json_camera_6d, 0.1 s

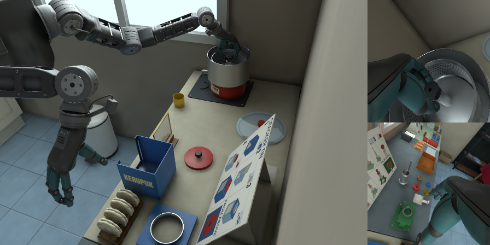R -221 131 667, 19 71 67, -52 66 -54, 96, tips 15 -12 123, 21 106 124, 4 106 125, -13 107 122. L 213 -318 1410, 7 74 67, -100 10 -1, 42, tips 16 -18 125, 24 -76 126, 6 -75 126, -11 -42 57. Camera 920, -7 -74 -67
{"right": {"position": [-0.221, 0.131, 0.667], "rotation": [0.830, 0.249, -0.499, -0.524, 0.655, -0.545], "gripper": 0.096, "thumb": [0.015, -0.012, 0.123], "index": [0.021, 0.106, 0.124], "middle": [0.004, 0.106, 0.125], "ring": [-0.013, 0.107, 0.122]}, "left": {"position": [0.213, -0.318, 1.410], "rotation": [0.072, 0.663, -0.745, -0.995, 0.099, -0.009], "gripper": 0.042, "thumb": [0.016, -0.018, 0.125], "index": [0.024, -0.076, 0.126], "middle": [0.006, -0.075, 0.126], "ring": [-0.011, -0.042, 0.057]}}

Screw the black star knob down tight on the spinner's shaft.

{"right": {"position": [-0.220, 0.131, 0.667], "rotation": [0.830, 0.248, -0.500, -0.524, 0.655, -0.544], "gripper": 0.096, "thumb": [0.015, -0.012, 0.123], "index": [0.021, 0.106, 0.124], "middle": [0.004, 0.106, 0.125], "ring": [-0.013, 0.107, 0.122]}, "left": {"position": [0.214, -0.318, 1.408], "rotation": [0.485, 0.553, -0.677, -0.871, 0.373, -0.320], "gripper": 0.043, "thumb": [0.015, -0.018, 0.125], "index": [0.024, -0.076, 0.126], "middle": [0.006, -0.076, 0.126], "ring": [-0.010, -0.041, 0.062]}}
